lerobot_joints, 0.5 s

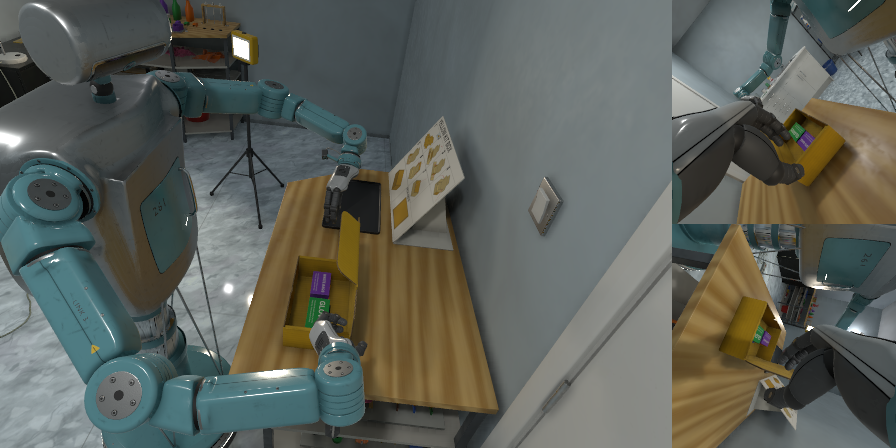R joints 54 40 -37 66 115 -87 -149, 548 -217 171, 54 63 -56, -76 65 -1, 42, tips 15 18 124, 21 75 126, 4 75 125. L joints 79 47 -85 74 140 -69 -93, 489 177 159, 1 -35 -94, 22 91 -34, 42, tips 15 -18 124, 21 -75 125, 4 -75 125. Torso joints 367. Base. Camera 493 -697 818, 1 79 -62, 99 7 9
{"right_j1.pos": 54.4, "right_j2.pos": 40.1, "right_j3.pos": -37.0, "right_j4.pos": 66.0, "right_j5.pos": 115.1, "right_j6.pos": -86.5, "right_j7.pos": -148.6, "right_grip.pos": 44, "right_thumb_x.pos": 14.9, "right_thumb_y.pos": 18.2, "right_thumb_z.pos": 124.3, "right_index_x.pos": 20.7, "right_index_y.pos": 74.9, "right_index_z.pos": 125.6, "right_middle_x.pos": 4.2, "right_middle_y.pos": 75.2, "right_middle_z.pos": 125.1, "left_j1.pos": 78.7, "left_j2.pos": 46.7, "left_j3.pos": -84.7, "left_j4.pos": 74.1, "left_j5.pos": 139.5, "left_j6.pos": -69.2, "left_j7.pos": -93.5, "left_grip.pos": 44, "left_thumb_x.pos": 15.3, "left_thumb_y.pos": -18.3, "left_thumb_z.pos": 124.4, "left_index_x.pos": 21.4, "left_index_y.pos": -75.4, "left_index_z.pos": 125.3, "left_middle_x.pos": 4.3, "left_middle_y.pos": -75.0, "left_middle_z.pos": 125.5, "t1.pos": 366.6, "forward.pos": 0.0, "left.pos": 0.0, "turn_left.pos": 0.0}

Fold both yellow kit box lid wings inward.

{"right_j1.pos": 54.4, "right_j2.pos": 40.2, "right_j3.pos": -37.0, "right_j4.pos": 66.0, "right_j5.pos": 115.2, "right_j6.pos": -86.5, "right_j7.pos": -148.6, "right_grip.pos": 44, "right_thumb_x.pos": 14.7, "right_thumb_y.pos": 18.4, "right_thumb_z.pos": 124.4, "right_index_x.pos": 20.7, "right_index_y.pos": 75.2, "right_index_z.pos": 125.7, "right_middle_x.pos": 4.3, "right_middle_y.pos": 75.0, "right_middle_z.pos": 125.6, "left_j1.pos": 76.0, "left_j2.pos": 43.4, "left_j3.pos": -78.2, "left_j4.pos": 63.4, "left_j5.pos": 140.6, "left_j6.pos": -80.9, "left_j7.pos": -117.5, "left_grip.pos": 44, "left_thumb_x.pos": 15.5, "left_thumb_y.pos": -18.2, "left_thumb_z.pos": 124.3, "left_index_x.pos": 21.3, "left_index_y.pos": -75.6, "left_index_z.pos": 125.3, "left_middle_x.pos": 3.5, "left_middle_y.pos": -75.1, "left_middle_z.pos": 125.5, "t1.pos": 366.6, "forward.pos": -0.2, "left.pos": -0.2, "turn_left.pos": 0.0}
